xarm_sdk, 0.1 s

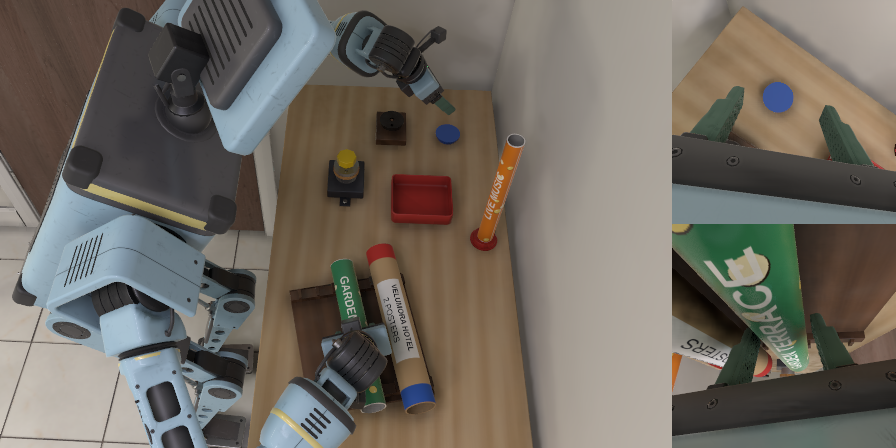R 404 -182 52, 0 61 -79, -96 -22 -17, 53. L 571 344 151, 56 24 -79, 39 -92 -1, 79. Base. Camera 386 -738 1199, -2 57 -82, 100 4 0
right.set_servo_cartesian([403.7, -182.0, 51.7, -167.9, 36.0, -69.9])
right.set_gripper_position(409)
left.set_servo_cartesian([570.9, 343.6, 150.9, -179.3, -37.6, 22.3])
left.set_gripper_position(610)
base.move(0.0, 0.0, 0.0)

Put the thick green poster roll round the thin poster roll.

right.set_servo_cartesian([403.5, -176.8, 44.9, -167.4, 35.8, -69.6])
right.set_gripper_position(386)
left.set_servo_cartesian([570.9, 343.4, 150.9, -179.4, -37.6, 22.3])
base.move(-0.1, -0.1, 0.0)
